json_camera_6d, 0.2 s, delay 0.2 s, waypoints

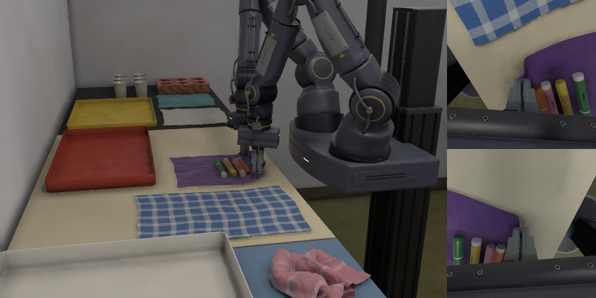R 68 -1 1604, -3 95 30, 85 -14 51, 2. L 96 56 1429, -3 95 32, -97 -10 22, 2. Base. Camera 528, 0 -95 -31
{"right": {"position": [0.068, -0.001, 1.604], "rotation": [-0.525, -0.268, 0.808, 0.851, -0.137, 0.507], "gripper": 0.002}, "left": {"position": [0.096, 0.056, 1.429], "rotation": [-0.244, 0.303, -0.921, -0.970, -0.101, 0.223], "gripper": 0.002}, "base": [0.000, 0.000, 0.000]}

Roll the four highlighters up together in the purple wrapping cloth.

{"right": {"position": [0.068, 0.000, 1.604], "rotation": [-0.524, -0.265, 0.809, 0.851, -0.133, 0.508], "gripper": 0.000}, "left": {"position": [0.096, 0.057, 1.429], "rotation": [-0.241, 0.300, -0.923, -0.970, -0.101, 0.221], "gripper": 0.001}, "base": [0.000, 0.000, 0.001]}
